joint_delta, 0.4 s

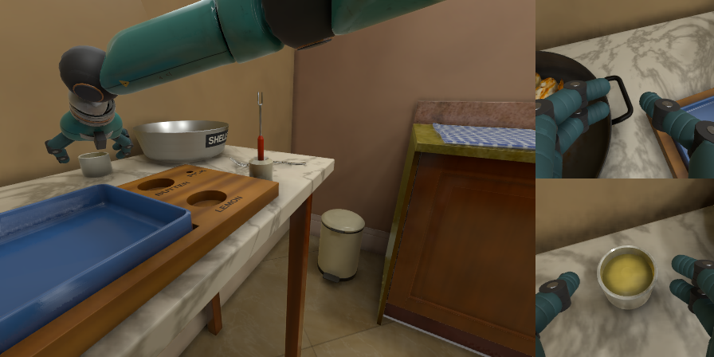R joints 91 36 -86 55 -131 42 -24, 780 -157 951, 79 -2 -62, -2 -100 0, 79, tips 0 -49 146, 12 48 147, -12 48 146. L joints 58 63 -19 136 54 -97 148, 480 214 1118, 76 -10 -65, -12 -99 1, 25, tips 0 22 146, 12 -21 147, -12 -21 147. Torso joints 479. Base. Head -46 20. Camera 173 -67 1073, 65 -67 -34, -72 -70 0

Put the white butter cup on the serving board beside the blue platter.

R491469500438513472473501t500501500i500500500m500500500 L500500500500500501500501t500500500i500500500m500500500 B500500500
